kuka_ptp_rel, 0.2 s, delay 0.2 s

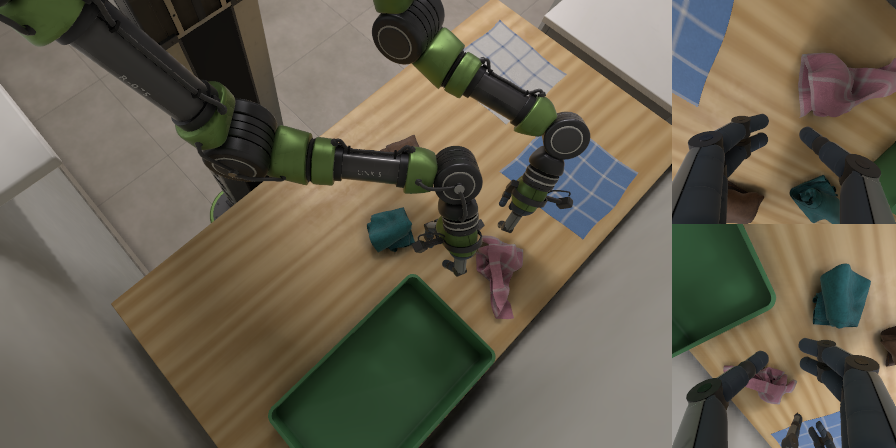R joints -40 20 72 -36 -73 -116, 539 77 938, 0 0 -100, -94 34 0, 33, tips 0 -26 145, 12 24 146, -12 24 146. L joints 14 16 70 40 -79 95, 575 271 887, 0 0 -100, 43 -90 0, 34, tips 0 26 146, 12 -25 147, -12 -25 147. Torso joints 784. Base. Camera 553 -239 1750, -24 23 -94, 68 74 1

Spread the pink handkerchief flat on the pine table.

R: PTP_REL {A1 0.03, A2 0.12, A3 -0.22, A4 0.01, A5 0.07, A6 0.02}
R: GRIP(33.4)
L: PTP_REL {A1 0.01, A2 0.13, A3 -0.25, A4 0.01, A5 0.06, A6 -0.06}
L: GRIP(33.8)
SET_base({forward 1.5, left -8.4, turn_left 0.00})
